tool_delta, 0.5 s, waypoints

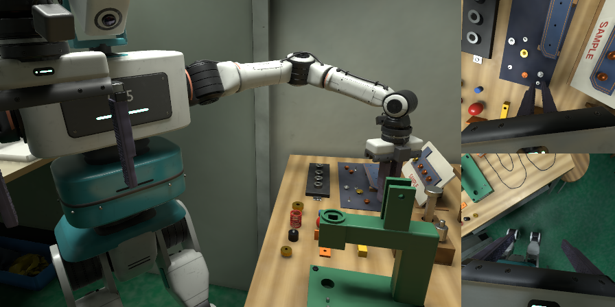R -205 180 341, 0 100 0, -81 0 -58, 128. L 404 445 744, 0 100 0, 99 0 14, 16. Base. Camera 485, -2 37 93, 100 5 0

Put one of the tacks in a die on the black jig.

L501499520 B500500500
